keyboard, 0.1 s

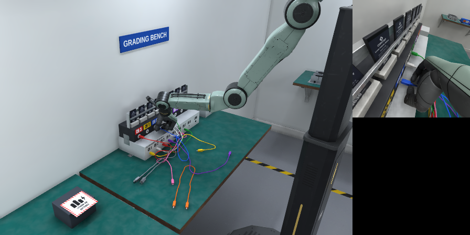R -77 763 1372, -38 92 6, 62 21 76, 7, tips 22 37 129, 24 74 130, 8 53 89, -13 48 80. Base. Camera 860, 1 45 90, 100 -2 0

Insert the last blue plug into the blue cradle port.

> x5 index 0 -2 0
